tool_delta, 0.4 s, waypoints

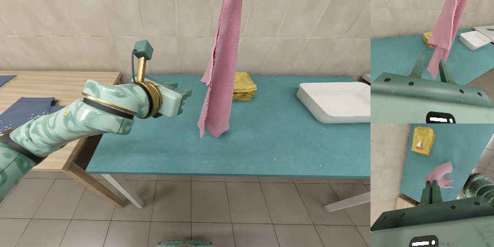R 105 21 421, 16 91 37, 52 24 -82, 3. L -12 230 322, 48 39 78, 84 5 -54, 36. Base. Head 0 49. Camera 565, 0 75 66, 100 0 0

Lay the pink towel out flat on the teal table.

R500500500500500500502 L529549525532489492497 B500500500 E500500
